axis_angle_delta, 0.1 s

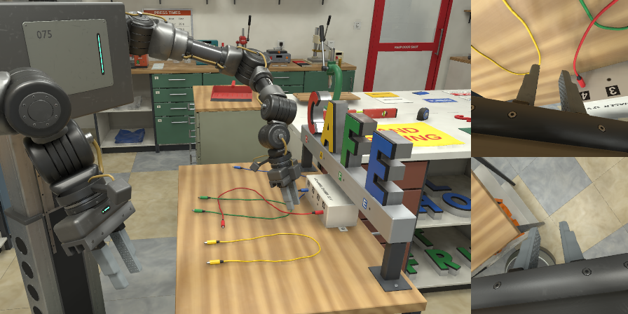R 558 -258 253, 39 10 -91, 26 -97 0, 28. L 564 358 88, 35 0 -94, 2 100 0, 28. Base. Camera 950 -560 637, -50 78 -38, 84 54 0

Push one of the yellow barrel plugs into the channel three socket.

right position: 0.0 0.0 0.0
left position: -2.1 -2.9 -0.1; rotation: -0.01 0.02 -1.00 24.0
base: 0.0 0.0 0.0
